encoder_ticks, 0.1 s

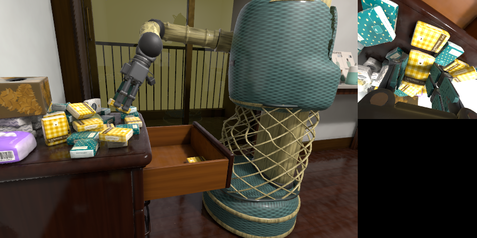R joints 97 6 75 100 -116 -63 85, 704 283 734, 44 26 -86, -36 93 9, 47. Torso joints 452. Base. Camera 580 924 872, -12 -95 -29, -99 12 3
3156,2117,2899,3191,729,1332,3011,47,452,0,0,2048

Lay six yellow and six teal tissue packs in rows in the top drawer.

3162,2119,2902,3198,735,1327,3015,45,452,0,0,2048
